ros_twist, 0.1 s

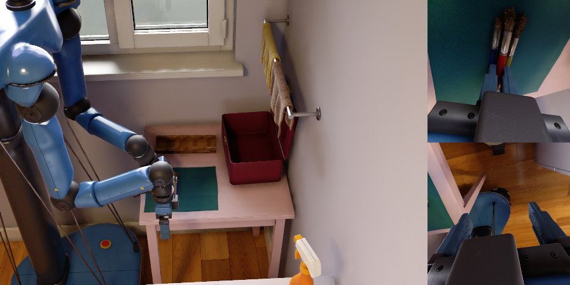R 394 -239 121, 0 0 -100, 0 -100 0, 94. L 394 17 33, 44 0 -90, 90 3 44, 10. Base. Camera 495 -1392 1468, 4 75 -66, 100 -5 0

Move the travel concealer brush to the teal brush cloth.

right_twist: {linear: {x: 0.000, y: 0.000, z: 0.000}, angular: {x: 0.00, y: 0.00, z: 0.00}}
right_gripper: {position: 0.094}
left_twist: {linear: {x: 0.001, y: -0.002, z: -0.004}, angular: {x: 0.00, y: 0.00, z: 0.00}}
left_gripper: {position: 0.020}
cmd_vel: {linear: {x: 0.000, y: 0.000}, angular: {z: 0.00}}
